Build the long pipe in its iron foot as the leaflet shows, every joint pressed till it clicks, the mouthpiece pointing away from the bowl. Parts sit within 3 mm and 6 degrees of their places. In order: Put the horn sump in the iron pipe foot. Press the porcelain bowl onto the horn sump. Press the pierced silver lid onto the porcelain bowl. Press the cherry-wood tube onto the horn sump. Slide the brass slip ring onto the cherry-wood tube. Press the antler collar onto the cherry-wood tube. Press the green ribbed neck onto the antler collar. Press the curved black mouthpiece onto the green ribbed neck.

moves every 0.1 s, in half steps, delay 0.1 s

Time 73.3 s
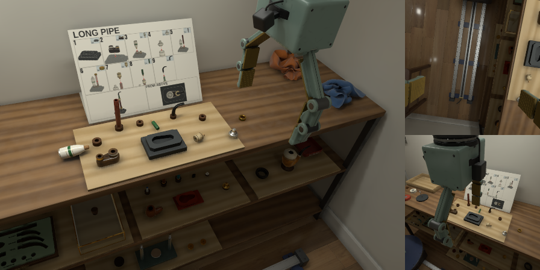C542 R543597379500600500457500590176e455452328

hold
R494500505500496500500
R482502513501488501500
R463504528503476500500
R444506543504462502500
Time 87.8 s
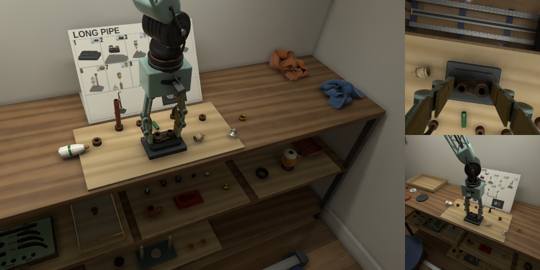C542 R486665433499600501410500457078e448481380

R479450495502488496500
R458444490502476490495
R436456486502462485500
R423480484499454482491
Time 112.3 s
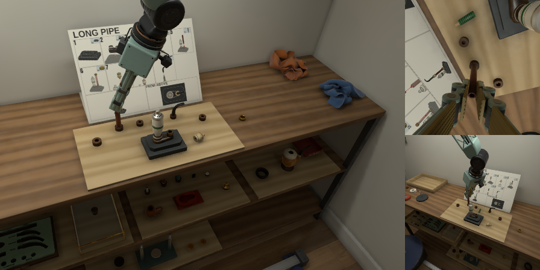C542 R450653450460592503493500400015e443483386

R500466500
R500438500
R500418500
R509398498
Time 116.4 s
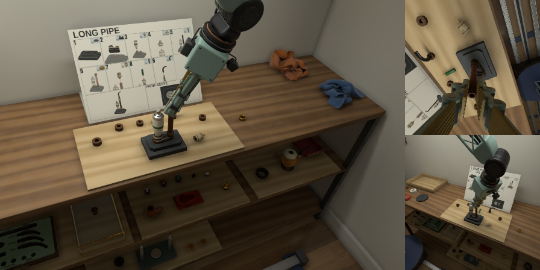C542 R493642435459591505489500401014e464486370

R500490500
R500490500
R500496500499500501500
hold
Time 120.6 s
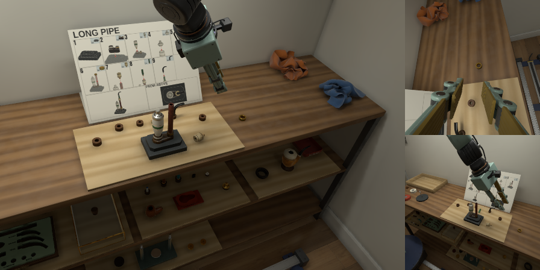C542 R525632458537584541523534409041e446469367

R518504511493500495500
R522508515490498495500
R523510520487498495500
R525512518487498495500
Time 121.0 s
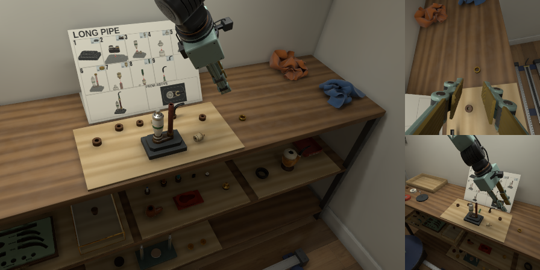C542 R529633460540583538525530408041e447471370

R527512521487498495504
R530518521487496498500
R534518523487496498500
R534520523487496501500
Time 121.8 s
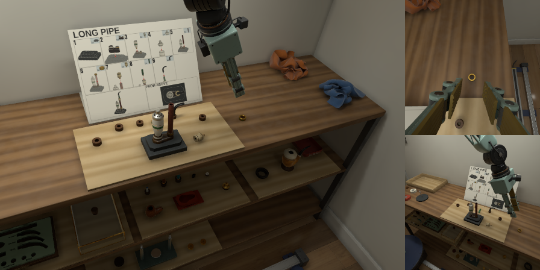C542 R541642469537590522531511406045e454487381

R533536521485494516500
R529540520486494523500
R529542520486492526500
R526544520486492526500
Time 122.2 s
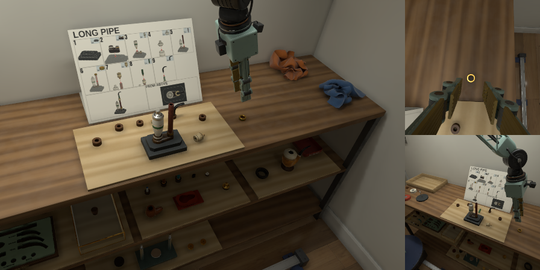C542 R548649474524596512534503406045e463505388

R520546517488494522500
R519546512491496519500
R518548511494496517500
R514556506497498511500
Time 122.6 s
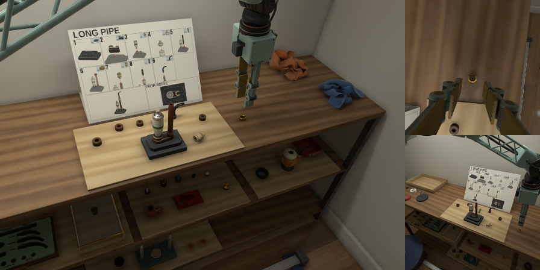C542 R552658477506600502538500408045e474531393

R508556503498498504500
R504544502500500500500
R503526503
R501510501
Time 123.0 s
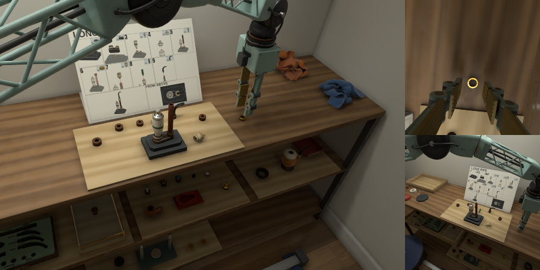C542 R554669478500600499540500408045e478548396

hold
hold
R500510497
R500520497
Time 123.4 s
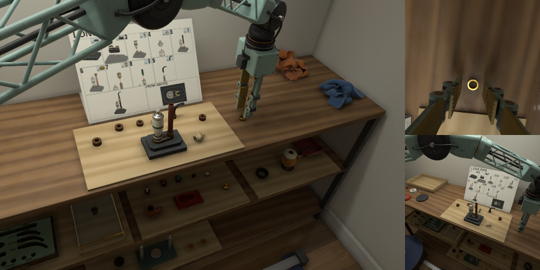C542 R554670478500600500539500408045e478548396

R500528497
R500530500
R500526500
R500520500
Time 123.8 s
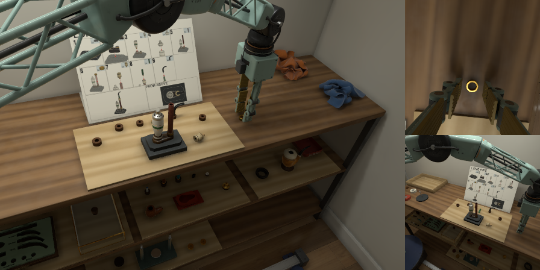C542 R554675478500600500539500408045e479551396

hold
hold
R500500500
R500500500501500501460
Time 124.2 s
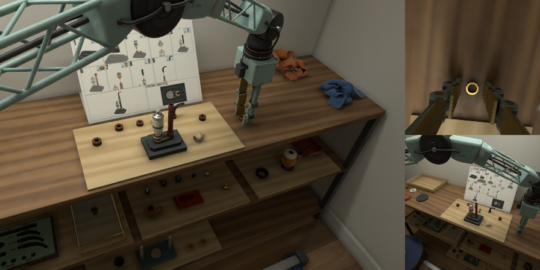C542 R554677478500600500539500408045e479552396

R500500500501500501460
R500500500500500500460
R500500500500500500465
hold
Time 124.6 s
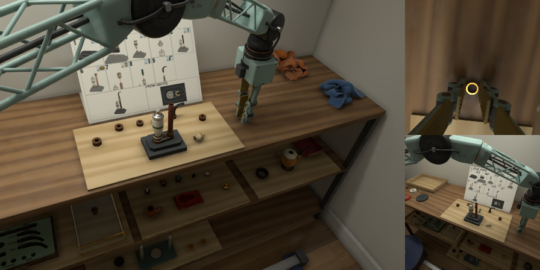C542 R554677478500600500539500408025e479552396

hold
hold
hold
R499486501
R496468498
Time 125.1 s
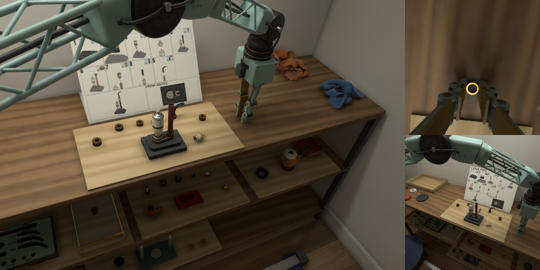C542 R554677478500600500539501408025e479551396

R482446489
R467434479
R449434465
R436440456
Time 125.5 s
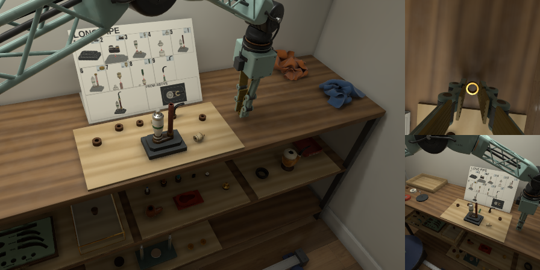C542 R551668476500600501539501408025e477539394

R423448448
R415442442
R412438439
R409436439
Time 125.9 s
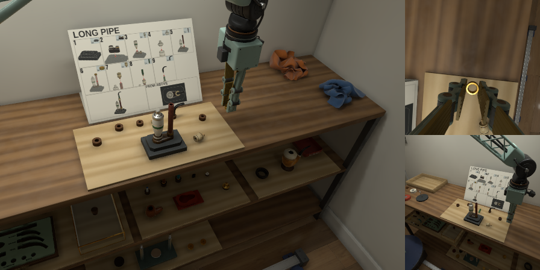C542 R536656465502600503539502408025e467510388

R408438440
R409440439
R411440441
R412440442
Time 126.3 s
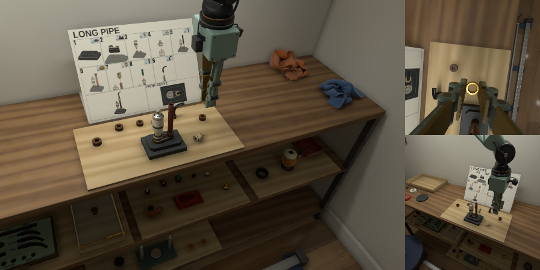C542 R514642451502600503539502408025e452481377

R418444445
R426450451
R438462459495502507500
R449474465
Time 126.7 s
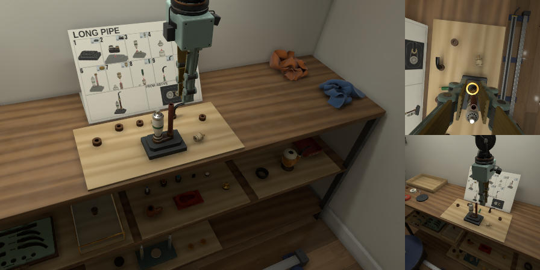C542 R499632441502600502540502408025e443468370

R467492479
R485510492497500503500
R496516498
hold
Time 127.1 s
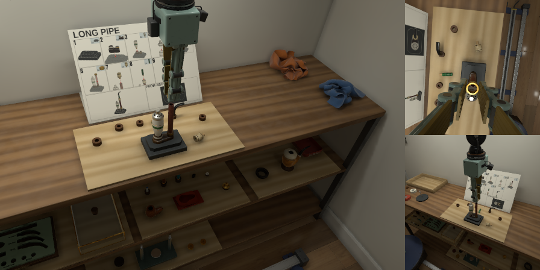C542 R491629435500600501539501408025e439463367

hold
hold
R500502500
R500510500
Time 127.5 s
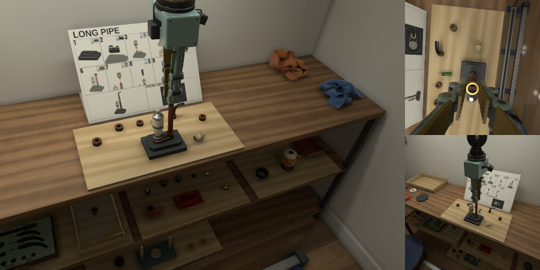C542 R491630435500600501539501408025e439464367

R501518501
R501520501
R501518499
R501516499
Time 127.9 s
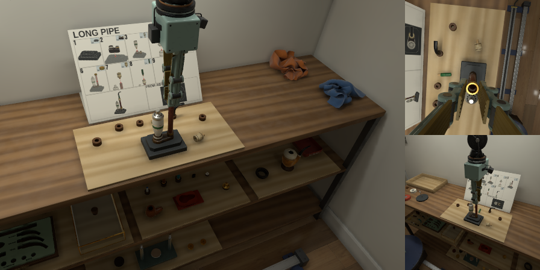C542 R492633436499600500539501408025e440466369

R500512500
R500506500
hold
R500500500
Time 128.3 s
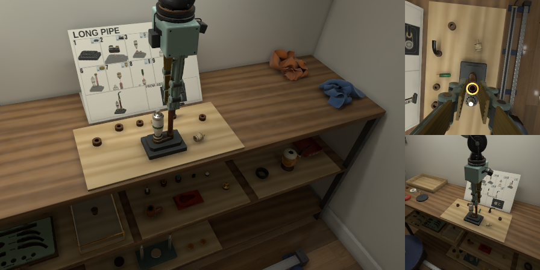C542 R492636435500600501539501408025e441467370

hold
R500502500
R500514500
R500530500
R500550500
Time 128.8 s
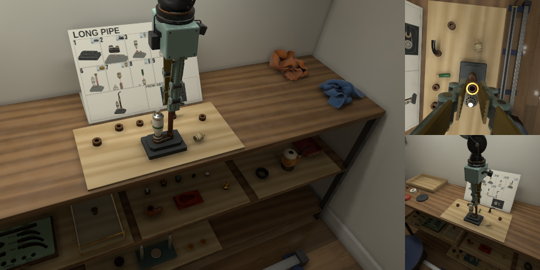C542 R492638435499600501539501408025e442468370

R500562500
R500570500
R500568500
R500560500
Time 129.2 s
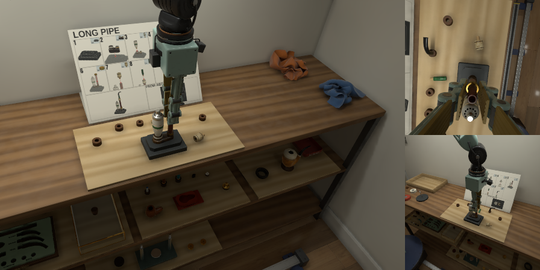C542 R492653435499600500539500408025e447477377

R500548500
R500534500
R500522500
R500510500
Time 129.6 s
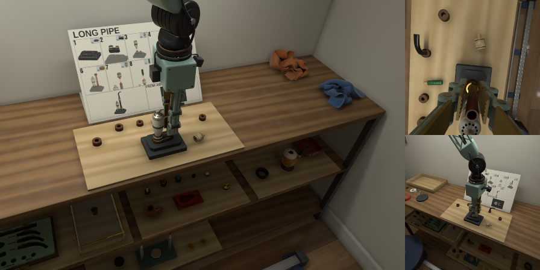C542 R492661436500600501539501408025e449481379

hold
hold
R500504500499500501512
hold
R499504499500500500500
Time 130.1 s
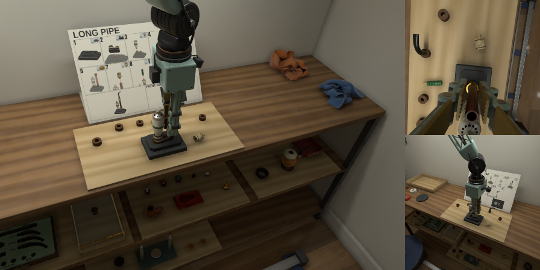C542 R492661436500600500539501408025e449481380

hold
hold
hold
hold
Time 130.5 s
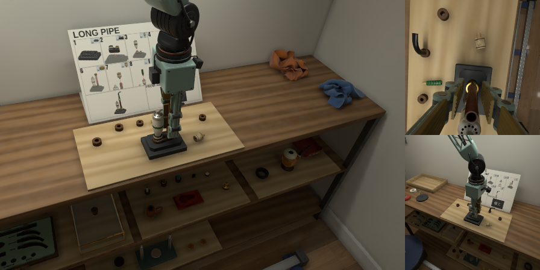C542 R492661435500600501539501408037e449481380

hold
R501486501
R500466500
R500436500
R500414500
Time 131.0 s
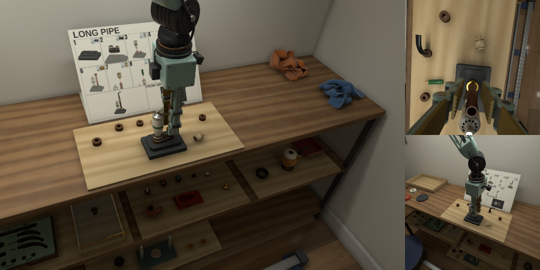C542 R492654435500600501539501408037e447477377

R500392500
R501382501499506501500
R508396503499528501500
R517422506499550501500
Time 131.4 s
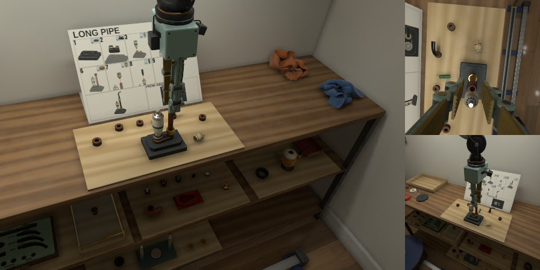C542 R492634436500600501535501406037e441467370

R524462508497566503500
R525486510497572503503
R528500510499574501500
R527500508500574500500
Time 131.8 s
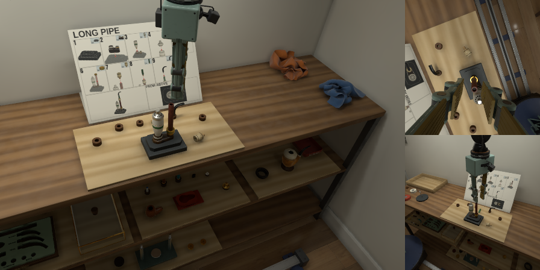C542 R497626438499600500481500402040e441465367

R525498507500574500500
R524500508500574500500
R525500510500572500500
R524500508499572499500
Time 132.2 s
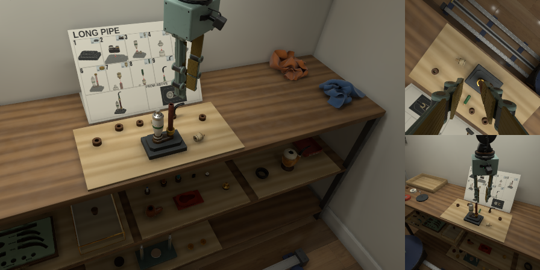C542 R502626439499600500433500426040e444467368

R525498510499572499503
R524498508501574499500
R525498510501574499500
R524500508500572500500
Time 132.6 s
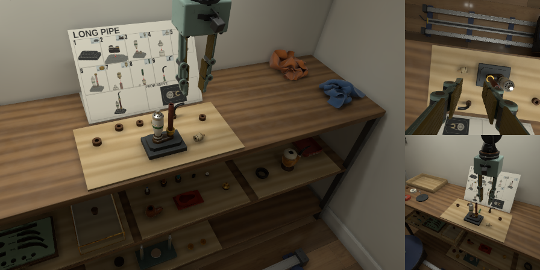C542 R507625441500600500406500465043e446469368

R524504508499572499500
R522510507499574499500
R518530508501574499500
R514554506501572499500
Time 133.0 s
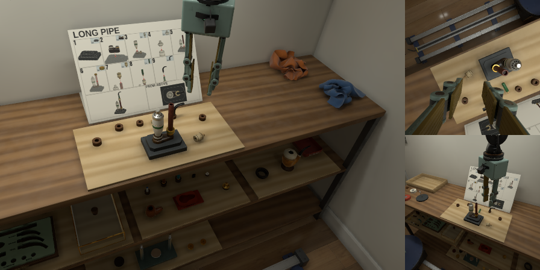C542 R512627442499600500402500518043e449472370

R510584502501572499500
R504604502501570499500
R500612500501560499500
R499604501500546497500
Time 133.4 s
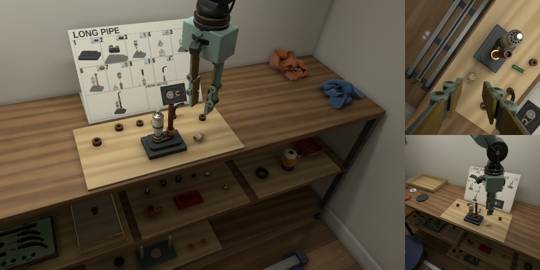C542 R513645443499600500423500564043e454481375

R500586500500528497500
R500570500501512499500
R499548499
R500530500
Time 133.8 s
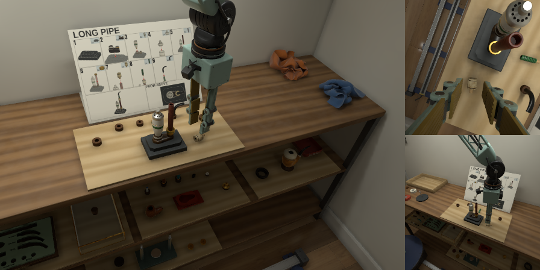C542 R513662443499600499436500577043e459492381

R499514499501500499500
hold
hold
hold
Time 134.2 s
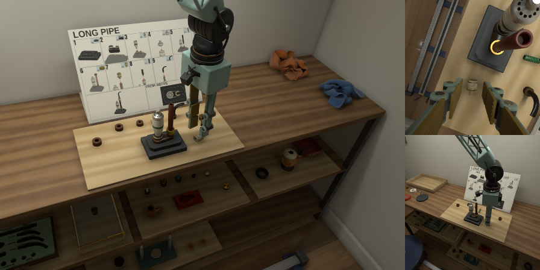C542 R513665443500600500437500577043e460494382

R500512500
R500524500500498500500
R500538500
R500540500
